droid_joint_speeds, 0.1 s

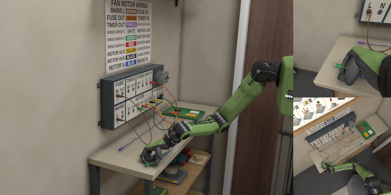R joints 6 32 94 -66 90, 548 -435 -4, 47 14 -87, 28 -96 0, 1, tips 18 34 106, 19 58 107, 6 44 74, -10 40 65. Torso joints 727. Base. Camera 1390 485 647, -64 -72 -25, -75 66 2

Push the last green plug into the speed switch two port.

[0.00, 0.01, 0.03, -0.03, 0.04, 1.00, 0.001, 0.015, -0.004, 0.001, -0.010, -0.008, 0.000, 0.000, 0.000, 0.000, 0.000, 0.000, 0.000, 0.000, 0.000, 0.00]
